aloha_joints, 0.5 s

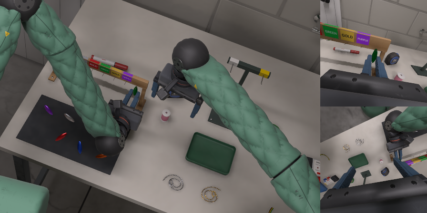R joints 124 48 -96 116 -62 97 -111, 619 -172 308, 0 0 -100, 0 100 0, 110. L joints 127 4 -137 128 -147 93 145, 713 -22 97, 98 13 -16, 13 -99 0, 13. Torso joints 459. Camera -136 -308 1444, 53 12 -84, 45 -88 16
[2.220, 0.077, -2.390, 2.226, -2.564, 1.624, 2.538, 0.11, 2.158, 0.829, -1.672, 2.017, -1.077, 1.700, -1.942, 1.00, 0.459]

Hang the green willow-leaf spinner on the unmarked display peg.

[2.223, 0.072, -2.395, 2.222, -2.562, 1.617, 2.541, 0.23, 2.158, 0.830, -1.672, 2.018, -1.077, 1.700, -1.942, 1.00, 0.459]
